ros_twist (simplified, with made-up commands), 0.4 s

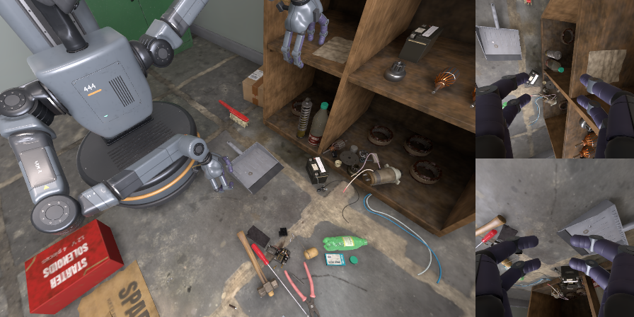R 471 187 181, 24 29 -93, -77 64 1, 50, tips 22 -34 158, 22 34 158, -22 34 158, -22 -34 158. L 510 584 623, 0 35 -94, 0 94 35, 91, tips 22 54 176, 22 -56 176, -22 -56 176, -22 54 176. Camera 932 -77 1019, -49 36 -80, 67 73 -9

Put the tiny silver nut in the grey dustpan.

right_twist: {linear: {x: 0.000, y: 0.000, z: 0.000}, angular: {x: 0.00, y: 0.00, z: 0.00}}
right_gripper: {position: 0.050}
right_thumb: {thumb_x: 0.000, thumb_y: 0.000, thumb_z: 0.000}
right_index: {index_x: 0.000, index_y: 0.000, index_z: 0.000}
right_middle: {middle_x: 0.000, middle_y: 0.000, middle_z: 0.000}
right_ring: {ring_x: 0.000, ring_y: 0.000, ring_z: 0.000}
left_twist: {linear: {x: 0.001, y: -0.002, z: 0.001}, angular: {x: 0.01, y: -0.01, z: 0.00}}
left_gripper: {position: 0.091}
left_thumb: {thumb_x: 0.000, thumb_y: 0.000, thumb_z: 0.000}
left_index: {index_x: 0.000, index_y: 0.000, index_z: 0.000}
left_middle: {middle_x: 0.000, middle_y: 0.000, middle_z: 0.000}
left_ring: {ring_x: 0.000, ring_y: 0.000, ring_z: 0.000}
